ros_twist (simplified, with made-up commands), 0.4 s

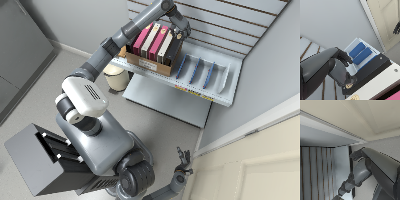R 351 -280 608, 60 78 -17, 38 -47 -80, 96, tips 17 -13 122, 29 106 123, 6 107 125, -18 107 121. L 697 170 1022, 9 2 -100, -36 93 -1, 41, tips 17 -18 124, 26 -76 125, 6 -76 125, -15 -76 121. Base. Camera 89 -254 1752, 28 30 -91, 73 -68 0

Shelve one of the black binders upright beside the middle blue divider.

right_twist: {linear: {x: 0.000, y: 0.000, z: 0.000}, angular: {x: 0.00, y: 0.00, z: 0.00}}
right_gripper: {position: 0.096}
right_thumb: {thumb_x: 0.000, thumb_y: 0.000, thumb_z: 0.000}
right_index: {index_x: 0.000, index_y: 0.000, index_z: 0.000}
right_middle: {middle_x: 0.000, middle_y: 0.000, middle_z: 0.000}
right_ring: {ring_x: 0.000, ring_y: 0.000, ring_z: 0.000}
left_twist: {linear: {x: -0.001, y: 0.002, z: -0.038}, angular: {x: 0.00, y: 0.01, z: -0.01}}
left_gripper: {position: 0.041}
left_thumb: {thumb_x: 0.000, thumb_y: 0.000, thumb_z: 0.000}
left_index: {index_x: 0.000, index_y: 0.000, index_z: 0.000}
left_middle: {middle_x: 0.000, middle_y: 0.000, middle_z: 0.000}
left_ring: {ring_x: 0.000, ring_y: 0.000, ring_z: 0.000}
cmd_vel: {linear: {x: 0.000, y: 0.000}, angular: {z: 0.000}}
